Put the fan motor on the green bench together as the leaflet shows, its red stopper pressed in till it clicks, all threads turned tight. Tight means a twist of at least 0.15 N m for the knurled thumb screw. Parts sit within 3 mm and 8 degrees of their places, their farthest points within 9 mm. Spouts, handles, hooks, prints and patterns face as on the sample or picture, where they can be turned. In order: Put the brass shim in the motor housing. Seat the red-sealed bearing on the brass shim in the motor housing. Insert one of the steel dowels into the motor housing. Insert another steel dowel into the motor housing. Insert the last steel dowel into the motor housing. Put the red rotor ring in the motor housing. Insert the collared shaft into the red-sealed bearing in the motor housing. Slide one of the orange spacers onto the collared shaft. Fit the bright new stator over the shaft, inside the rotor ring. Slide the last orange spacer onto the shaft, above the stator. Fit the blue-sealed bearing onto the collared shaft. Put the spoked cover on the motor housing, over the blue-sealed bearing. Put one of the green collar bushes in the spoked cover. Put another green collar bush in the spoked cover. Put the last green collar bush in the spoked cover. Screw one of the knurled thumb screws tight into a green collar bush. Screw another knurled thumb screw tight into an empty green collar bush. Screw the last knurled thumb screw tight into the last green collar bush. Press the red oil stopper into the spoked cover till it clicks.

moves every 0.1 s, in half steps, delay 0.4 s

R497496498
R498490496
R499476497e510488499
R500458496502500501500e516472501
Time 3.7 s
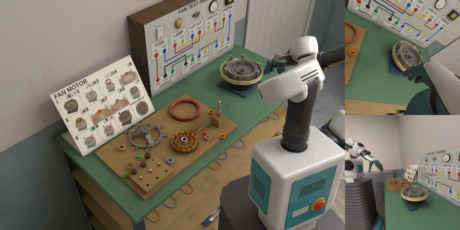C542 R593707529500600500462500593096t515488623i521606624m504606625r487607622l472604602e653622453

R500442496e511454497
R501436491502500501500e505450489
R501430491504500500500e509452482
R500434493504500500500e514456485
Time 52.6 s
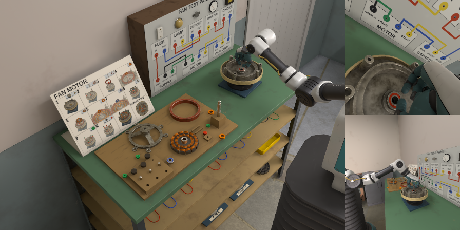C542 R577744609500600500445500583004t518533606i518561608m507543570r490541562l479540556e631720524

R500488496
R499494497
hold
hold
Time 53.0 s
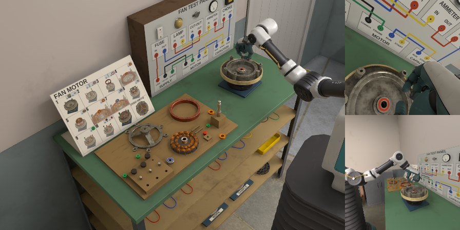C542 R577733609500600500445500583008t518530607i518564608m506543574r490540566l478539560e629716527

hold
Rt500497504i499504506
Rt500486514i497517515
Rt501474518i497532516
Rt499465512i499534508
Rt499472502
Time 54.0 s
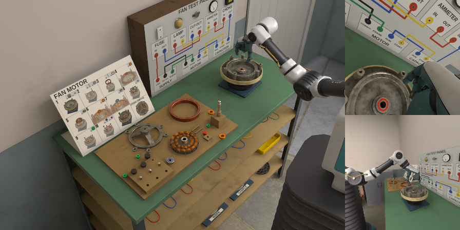C542 R577732609500600500445500583051t518504625i514597626m506543574r490540566l479539560e629715527

B500501501
B501504508
B502512521
B503521536
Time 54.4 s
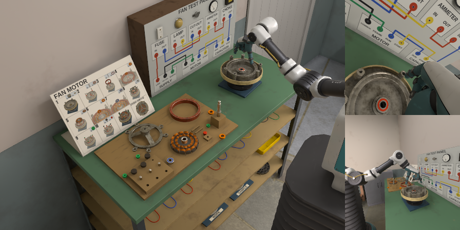C542 R577732609500600500445500583071t515488623i515605624m506543574r490540566l479539560e629715527

B504528549
B505535560
B506539568
B505542572
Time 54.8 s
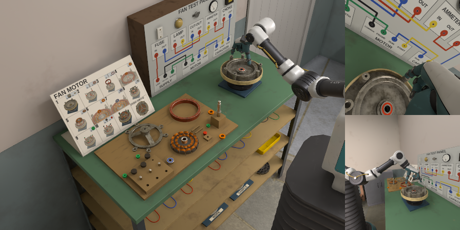C542 R571732607500600500442500582071t515488623i515605624m506543574r490540566l479539560e624715525

B505543574
B505542572
B505538567
B504533558
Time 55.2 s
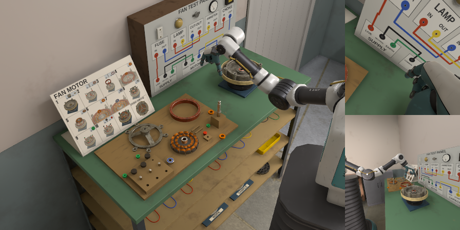C542 R530732583500600500429500571071t515488623i515605624m506543574r490540566l479539560e597715512

B504526546
B503518533
B501510518
hold
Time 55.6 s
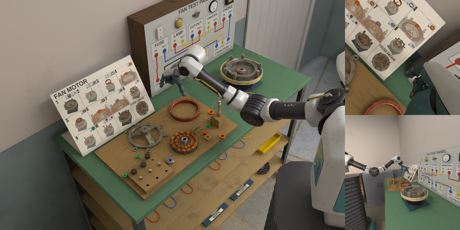C542 R491732550500600500417500556071t515488623i515605624m506543574r490540566l479539560e567715490

hold
hold
hold
hold
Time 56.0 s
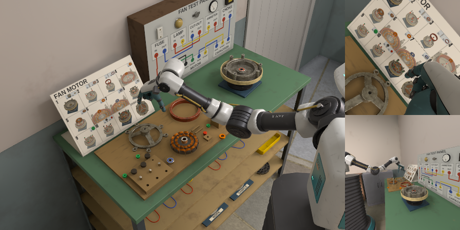C542 R469732523500600500411500545071t515488623i515605624m506543574r490540566l479539560e555715478

hold
hold
hold
hold
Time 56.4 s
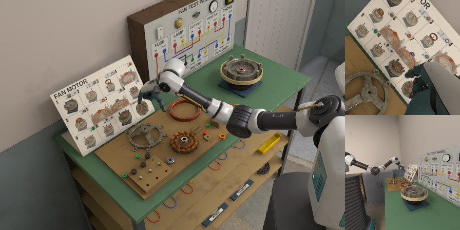C542 R469732524500600500411500545071t515488623i515605624m506543574r490540566l479539560e555715477

hold
hold
hold
R503496495t500502501i500498501
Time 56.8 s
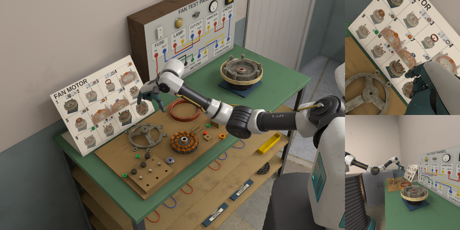C542 R469732523500600500411500545071t515488623i515605624m506543574r490540566l479539560e555715477

R503500488500498500500t500516502i500482502
R506506475500494500500t500516501
R507514458501488503500t500512500
R510520442501484503500i500491500
R511522436501482503500i500490500
R512524435500480500500t500502498i500490500
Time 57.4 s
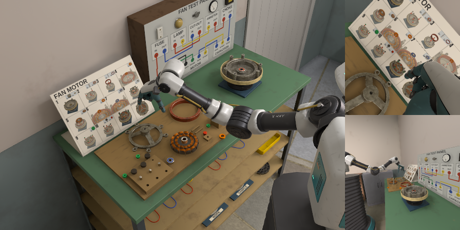C542 R469732523500600500411500545065t515491624i515600625m506543574r490540566l479539560e555716477

R510526434500480500500t500510500i500489500
R510526434499480502500t500512500i500487500
R510524434499480502500t500511500i500493500
R510524434499480502500t500510500i500493500
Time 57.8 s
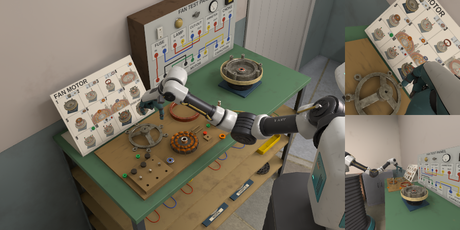C542 R470736513498600500407498536043t515505625i515582626m506543574r490540566l479539560e560723475

R510524434501480503500t500510500i500496499
R510526434501482503500t500510500
R510524434501482503500t500503499i500494498l500500499
R510524434499480502500t500503500i499500500l501500500
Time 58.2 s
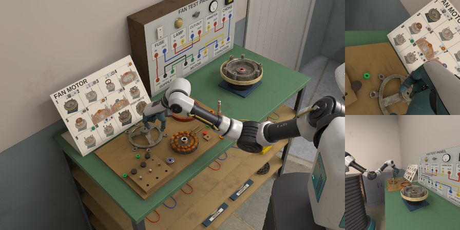C542 R472742500498600500403498522025t515516624i515569626m506543574r490540566l479539560e565730471

R511524436502480501500t500504499i500497499
R510524438502482501500t501511498i501492498m500500498r500500497l500500498
R507518450500486500500t500502500i500499500m500501500r499500500l499500500
R507510466499490502500t501506499i501495499m500500499r500500499l500500499
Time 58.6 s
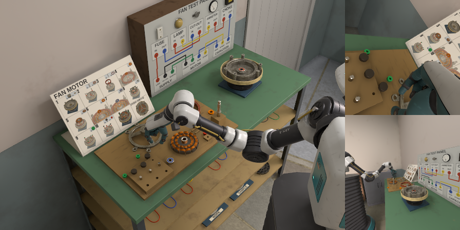C542 R474748486496600500400496509012t515526624i516564625m506543574r490540566l479539560e569736464

R505504484t499496501i499507502m500500502r500500502l500500501
R502500492
hold
hold
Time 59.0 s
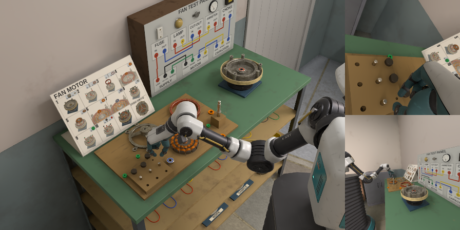C542 R476753476495600500400495497003t516533623i516558624m506543573r490540564l479539558e571740457

hold
R502506497
R502518497
R502528497
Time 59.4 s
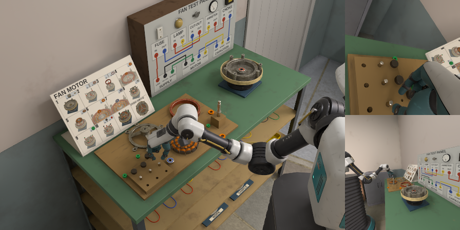C542 R476754473495600500400495494008t515530624i515564625m506543575r490540566l478539559e572741456

R501528498
R501526498
R501520498
R501510498
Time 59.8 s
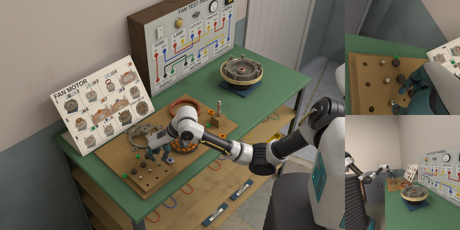C542 R476756473495600500400495494010t515529624i515565626m506543575r490540566l478539559e572742456

hold
R501498498501500498500
Rt500504500i500494500
hold
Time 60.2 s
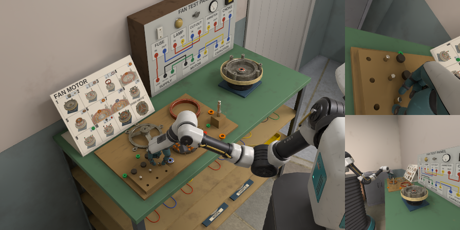C542 R476762473495600500400495494010t515529624i515565626m506543575r490540566l478539559e574743455

Rt500505500i501494500
Rt500504500i501494500
Rt500504500i501494500
Rt500504500i500494500
